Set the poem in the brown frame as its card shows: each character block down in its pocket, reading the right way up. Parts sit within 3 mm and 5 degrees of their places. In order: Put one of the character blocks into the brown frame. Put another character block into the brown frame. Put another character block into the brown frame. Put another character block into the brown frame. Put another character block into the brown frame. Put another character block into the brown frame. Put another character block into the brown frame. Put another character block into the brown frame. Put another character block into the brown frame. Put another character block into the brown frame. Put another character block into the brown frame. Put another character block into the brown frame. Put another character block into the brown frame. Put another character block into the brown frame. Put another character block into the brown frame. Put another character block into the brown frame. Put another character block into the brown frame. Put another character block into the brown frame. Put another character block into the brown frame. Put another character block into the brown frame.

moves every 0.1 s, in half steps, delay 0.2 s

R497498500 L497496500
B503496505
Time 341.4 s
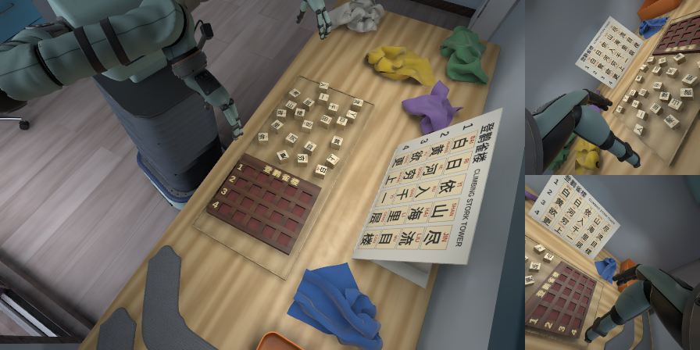C561 R479626355500600500570500428081t513490603i518589604m503590605e393588344 L536646459500600500430500572081t513510603i518411604m503410605e508627545

B509487518
B518475535
B525465548
B530458557
B532456561
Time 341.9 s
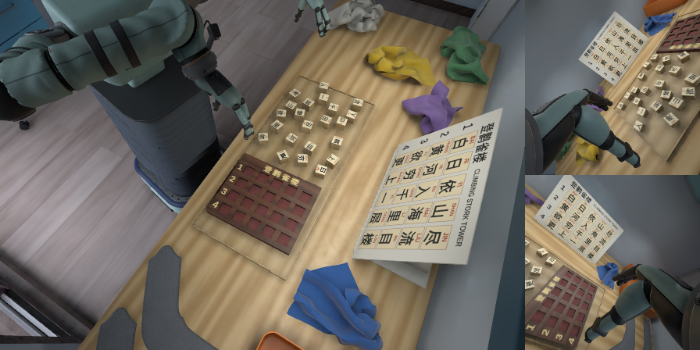C561 R486625354500600500575500434081t513490603i518589604m503590605e398588337 L535646461499600500425500566081t513510603i518411604m503410605e503626544

B531458558
B526464549
B519474536
B510486519
R495492510
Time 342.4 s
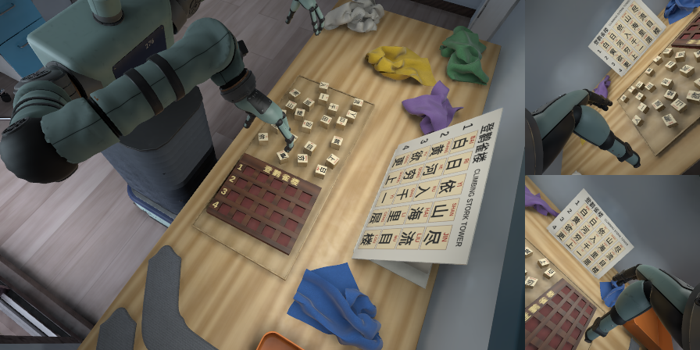C561 R504626345499600500587501451081t513490603i518589604m503590605e423588313 L530646461500600500413499549081t513510603i518411604m503410605e481627538

hold
hold
L499498499
hold
hold
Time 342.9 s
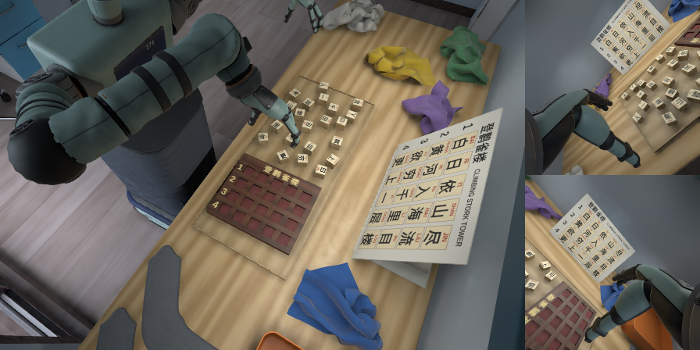C561 R505625347500600500588500453081t513490603i518589604m503590605e427588310 L529646463500600500412500548081t513510603i518411604m503410605e477627536

hold
hold
hold
hold
Lm500501500
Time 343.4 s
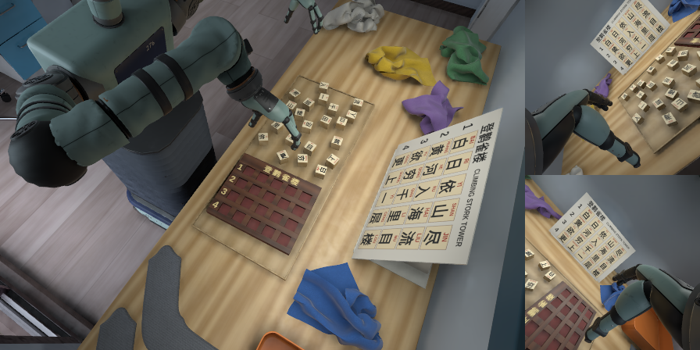C561 R506626346500600500588500452081t513490603i518589604m503590605e427588310 L529646462500600500412500548081t513510603i518411604m503410605e477627536

Li498500500m500516499
Li497500500m500537488
Li496500500m501547468
Li497500500m502536463
Li498500500m501517472
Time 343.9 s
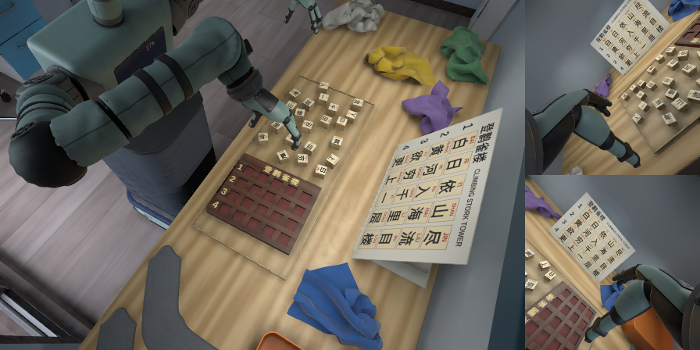C561 R506626346499600500588500452081t513490603i518589604m503590605e427588310 L529646462500600500412500548074t513510603i516411604m503437600e477627536

hold
Lm500502494
Lm500500496
hold
R496498501506502500500
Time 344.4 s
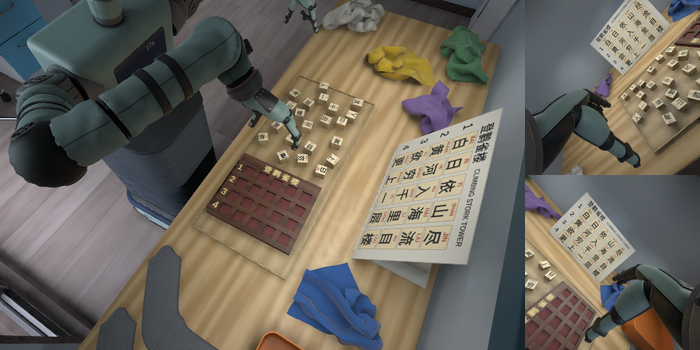C561 R506626346500600500588500452081t513490603i518589604m503590605e427588310 L529646462500600500412500548061t513511603i513411604m505464565e477627536

R491502505514502500500e497506494
R490504510521504499500e490506490
R487504515530508499500e488508487
R484502521541510500500e484512483
R482498525551514501500e478512480
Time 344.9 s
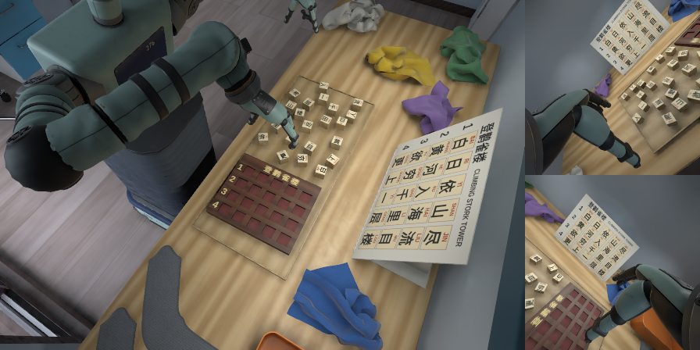C561 R505627348500599512587506450081t513490603i518589604m503590605e425589308 L529646462500600500412500548061t513511603i513411604m505463563e477627536

R479494528559518504500e474518475
R477484530568522505500e470520474
R475474532578528506500e464518474
R477458530586534509500e461520473
R477444525594538515500e457524472
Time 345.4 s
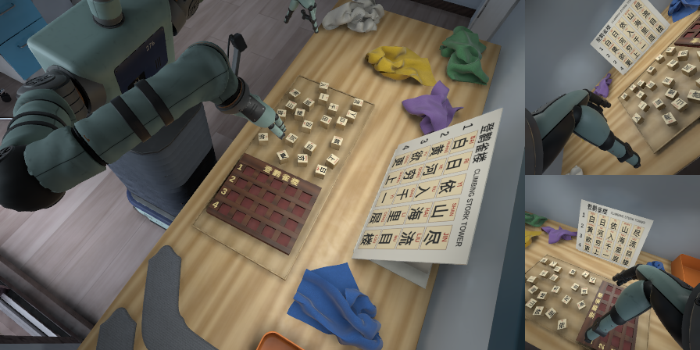C561 R500625358504578562577537448081t513490603i518589604m503590605e419592303 L529646462500600500412500548061t513511603i513411604m505463563e477627536

R480430514603544518500e453526473
R484416498610548523500e447522476
R489406477617550530500e443524477
R493402452622552536500e438518481
R495406425628554539500e435520484
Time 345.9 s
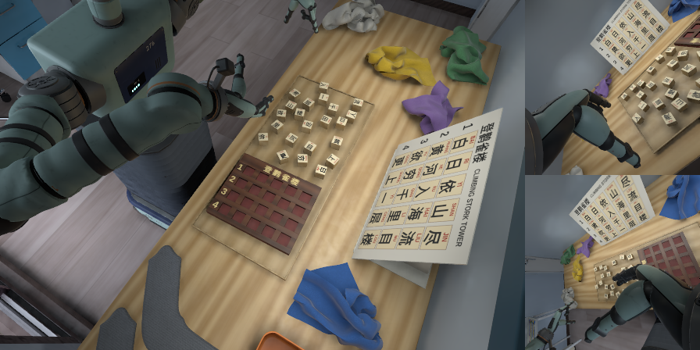C561 R496604363533501594549585482081t513490603i518589604m503590605e405597295 L529646462500600500412500548061t513511603i513411604m505463563e477628536

R494416404630554542500e434518488
R493434382635552543500e432516492
R488456368637552543500
R480480359636552542500
R469496356629552535500
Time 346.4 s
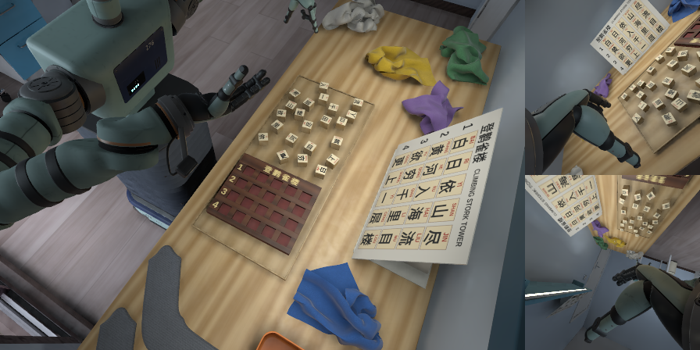C561 R497581335581445519528566570081t513490603i518589604m503590605e387601292 L529646462500600500412500548061t513511603i513411604m505463563e477627536

R453502360615552526500
R440510370603552521500
R430520388596550520500
R425532409590548519500
R420538430584544519500
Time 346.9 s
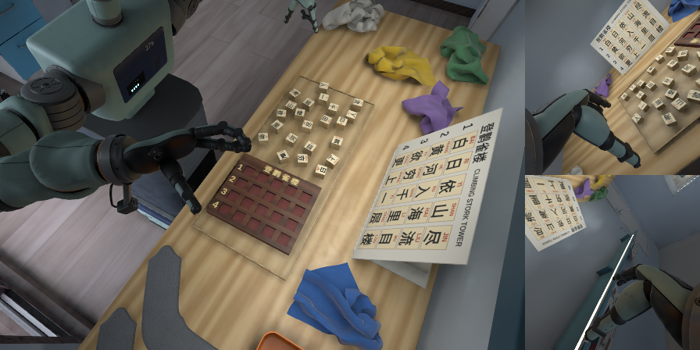C561 R485584295579497439560484578081t513490603i518589604m503590605e367600295 L529646462500600500412500548061t513511603i513411604m505463563e477627536

R419546450580542521500e453488528
R420560460581544522500
R423574468581548525500
R421578481579548525500e480504511
R422574494573544525500e481512507
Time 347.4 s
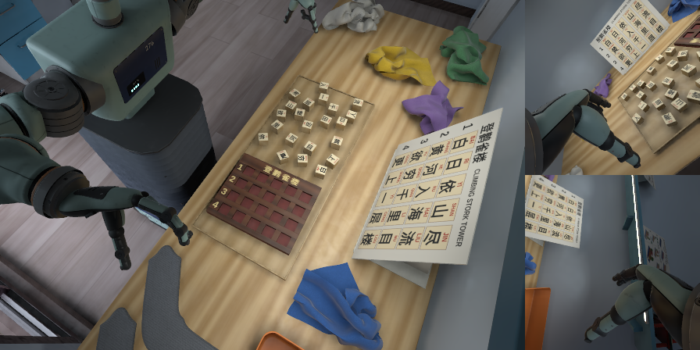C561 R463601279544564437588457518081t513490603i518589604m503590605e352598303 L529646462500600500412500548061t513511603i513411604m505463563e477627536

R428566505566538523500e484512504
R435554512559532521500e487510504
R446542518548526518500e491508503
R454534519538520517500e494510500
R464522517529514514500e497506500
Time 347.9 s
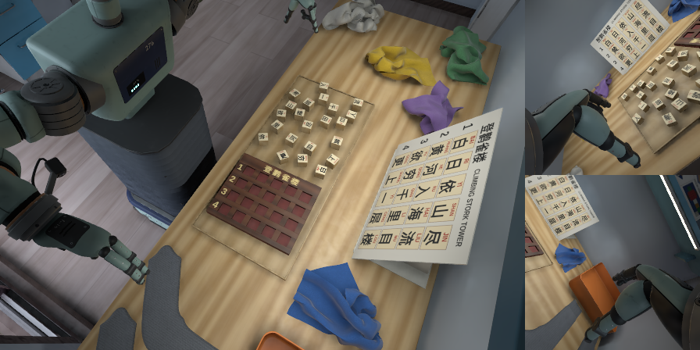C561 R443621280511597479592482464081t513490603i518589604m503590605e346599306 L529646462500600500412500548061t513511603i513411604m505463563e477627536

R474514513521510510500e499504499
R484508509513506507500
R493502504506504503500
hold
hold
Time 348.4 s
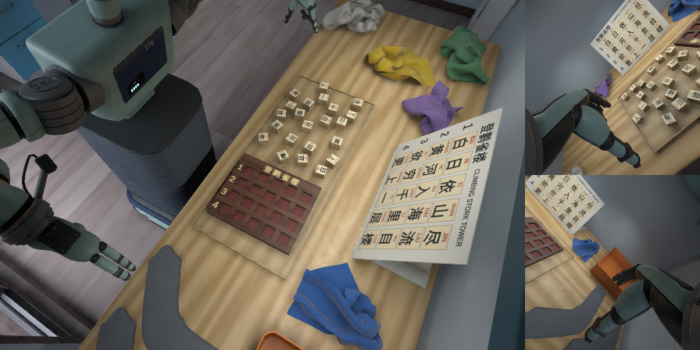C561 R435626284500600500588500452081t513490603i518589604m503590605e344601307 L529646462500600500412500548061t513511603i513411604m505463563e477627536

hold
hold
R496494501
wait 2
L497500500t500499500i500501500
L497504497500502500500t500494501i500506501
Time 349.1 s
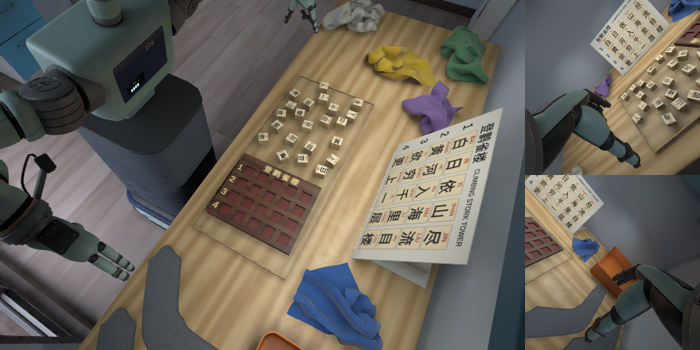C561 R435626284500600500588500452081t513490603i518589604m503590605e344601307 L529646462500600500412500548061t513511603i513411604m505463563e477627536

L497514491500506500500t500488501i500511501
L498528486500508500500t500485501i500515501
L496538482500510500500t500487500i500514500
L496544479499512499500t500488500i500512500
L495548477499512499500t500494500i500505500
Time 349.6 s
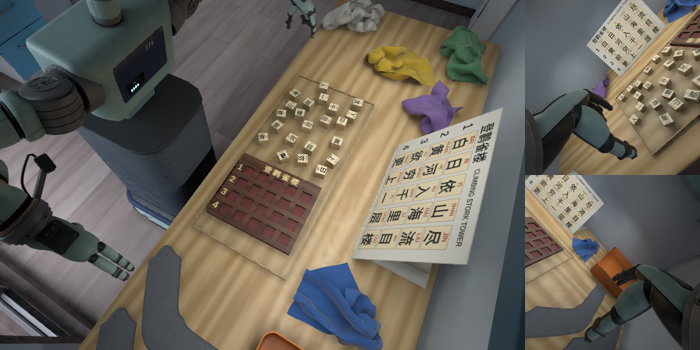C561 R435626284500600500588500452081t513490603i518589604m503590605e344601307 L529650460499600500414499551045t513500605i513422605m505463563e478628536

L495548477500512500500t501484498i501515498m501500498
L496548476500512500500t500497500i500502500m501500500
L498548477499512499500t500489499i500511499m500500499e512522492
L496548479499514499500t499504501i499495501m500500501e510530493
L495548477500514500500e513530490
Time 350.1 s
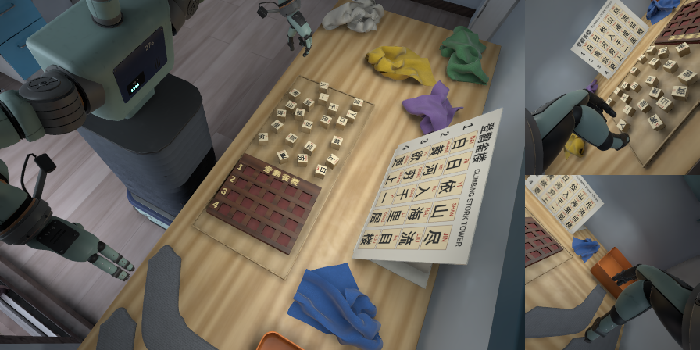C561 R435626284500600500588500452081t513490603i518589604m503590605e344601307 L528664453500600501420499560019t513483604i514440604m505463562e480630535

L495548477500512500500
L496548479499512499500
L498550480497512500500
L498546480499510501500
L498540486500506500500
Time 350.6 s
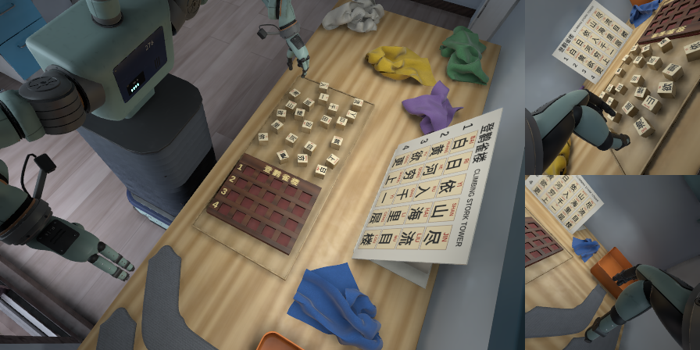C561 R435626284500600500588500452081t513490603i518589604m503590605e344601307 L528679447500600501428500570025t512486605i513435605m505463562e483639532

L496532493499504499500
L497518497
L497506500
L499500501
hold
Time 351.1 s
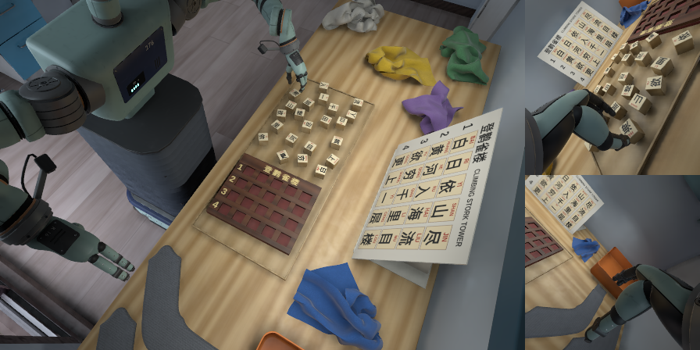C561 R435626284500600500588500452081t513490603i518589604m503590605e344601307 L528689443500600500432500574025t512487605i513435605m505463562e484648529

hold
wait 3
L497494503
hold
hold
hold
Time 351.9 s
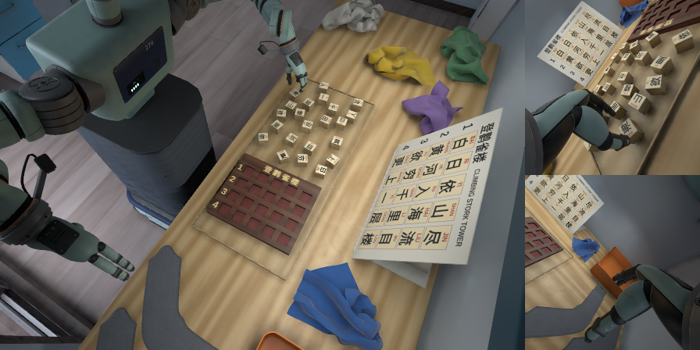C561 R435626284500600500588500452081t513490603i518589604m503590605e344601307 L527689443500600500432500574025t512487605i513435605m505463562e483648529

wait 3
L499506501
L499516501
L499526501
L501530501
L499524501
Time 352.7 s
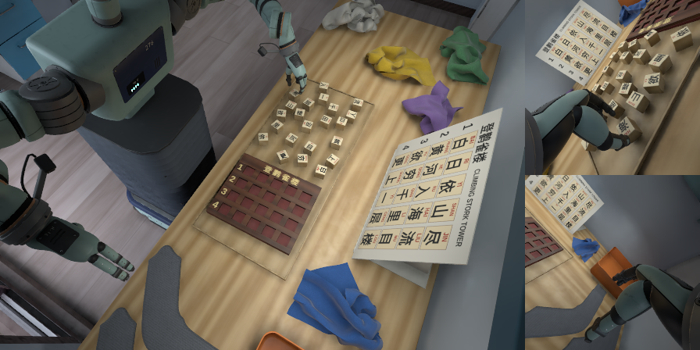C561 R435626284500600500588500452081t513490603i518589604m503590605e344601307 L527692443500600500432500574025t512487605i513435605m505463562e483649529

L499514501
L499506501
hold
hold
hold
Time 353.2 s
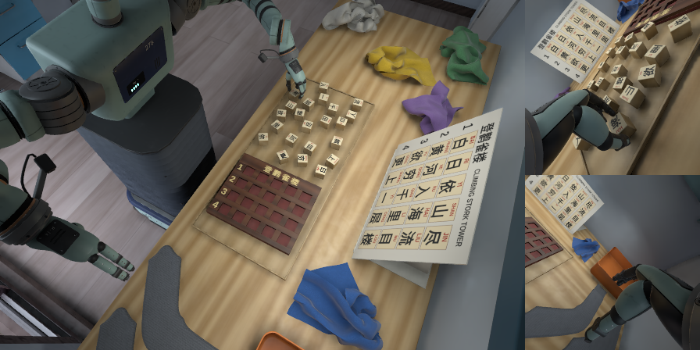C561 R435626284500600500588500452081t513490603i518589604m503590605e344601307 L528697444500600500432500574025t512487605i513435605m505463562e481654528

Lt500493500i500505500
L499498501
Lt500493500i500505500
Lt500494500i500506500
L499496501t500495500
L499494501t500496499i500504499
L499486501t501490497i501510497m500500498e503498500
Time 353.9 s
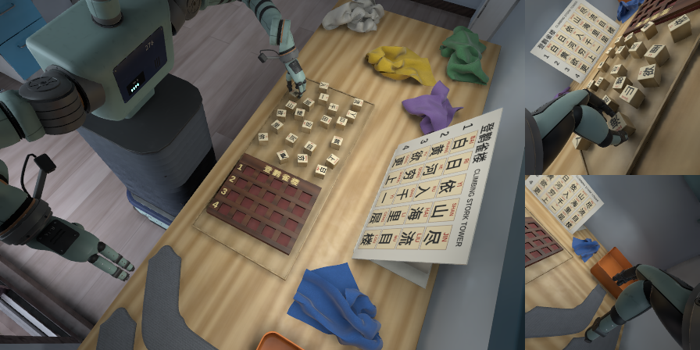C561 R435626284500600500588500452081t513490603i518589604m503590605e344601307 L528698444500600500432500574016t512480605i513440606m505463562e481654529

L497476497t501484495i502515495m500500497e509494497
L496462484500504500500t502483495i503516496e521486491
L495452466500512500500i502516496m500500497e534482481
L490462435500524500500m500500497e551504455
L486480403500534500500e563532427
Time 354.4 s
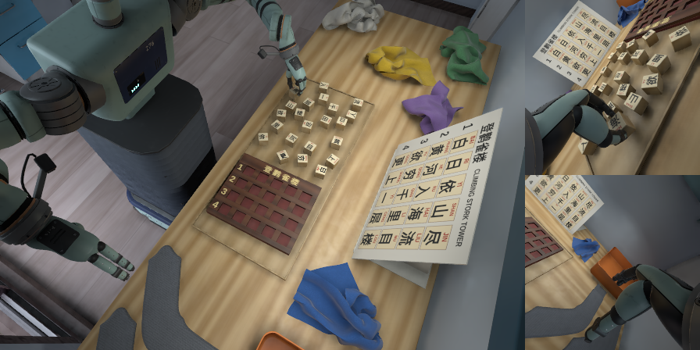C561 R435626284500600500588500452081t513490603i518589604m503590605e344601307 L527691441500600500434500575014t512478604i513441605m505463560e484652528

L485492382500540500500m500500497e569544404
L482496374500544500500e565544389
L481496372499544499500e556538381
L479496371497544500500t501484495m500500498e547530375
L479496371497546500500e537522371
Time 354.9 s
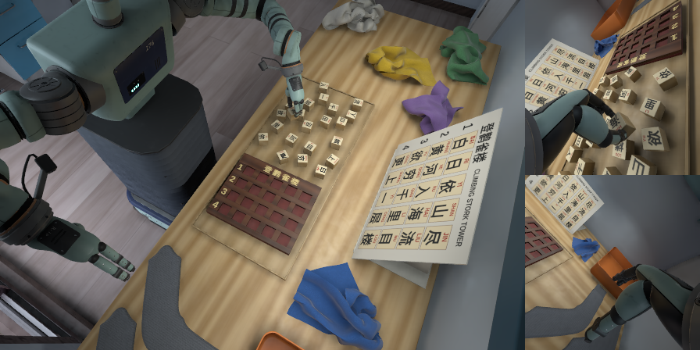C561 R435626284500600500588500452081t513490603i518589604m503590605e344601307 L524688412500600501464499593014t513478604i512441605m506463556e500659507

L482496371499546499500e529514368
L481496372497544500500i503517495m500499498e518506365
L479498371497544500500e507498364
L481496372499544499500e497488360
L482496374499544499500
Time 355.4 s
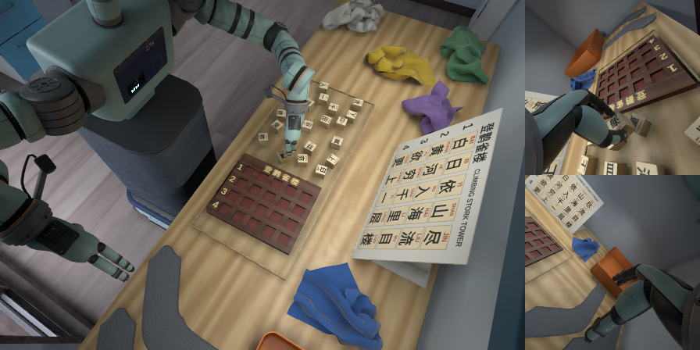C561 R435626284500600500588500452081t513490603i518589604m503590605e344601307 L519688376499600501506499600014t513478604i512441605m506462553e510663472

L482498379497542500500
L482502391497538500500
L487510422497528497500
L491516456497516497500
L496514482
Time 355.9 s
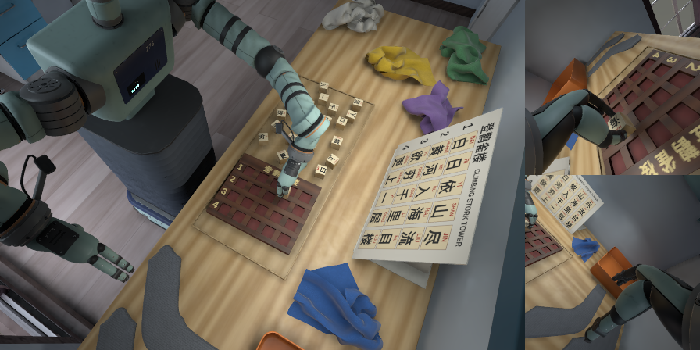C561 R435626284500600500588500452081t513490603i518589604m503590605e344601307 L514689343499600501544499590014t513478604i513441605m506462552e505655434

L497510497
hold
hold
L500498503
hold
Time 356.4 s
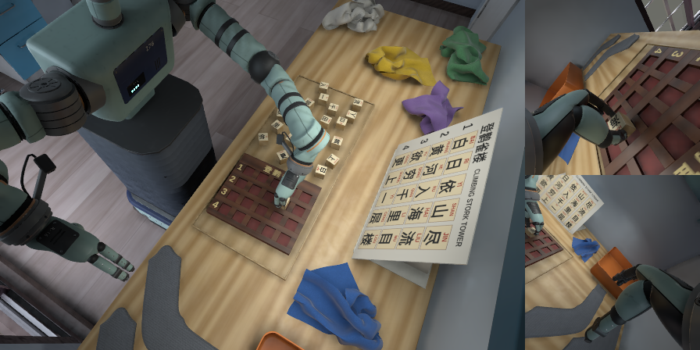C561 R435626284500600500588500452081t513490603i518589604m503590605e344601307 L514692339500600500547500588014t513478604i513441605m506462552e501653426

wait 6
L498496504
hold
hold
L498496504
hold
hold
hold
hold
hold
L500496506
L501496507497502500500
L503498509
